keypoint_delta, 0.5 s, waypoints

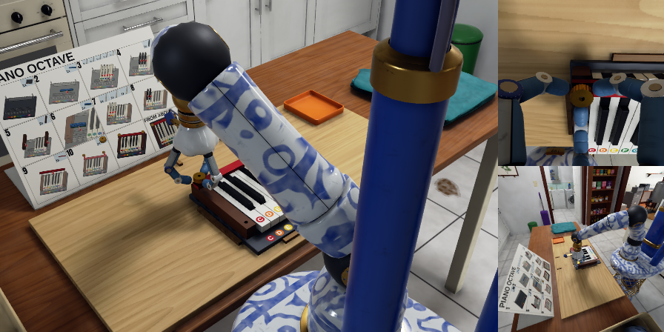R -116 694 894, 0 100 0, 98 0 19, 31, tips 0 -24 133, 20 12 132, -20 12 132. Base. Camera 765, -1 59 81, 100 2 0

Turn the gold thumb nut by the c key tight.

R501500502533499456465500543t500500500i500500500m500500500 B500500500
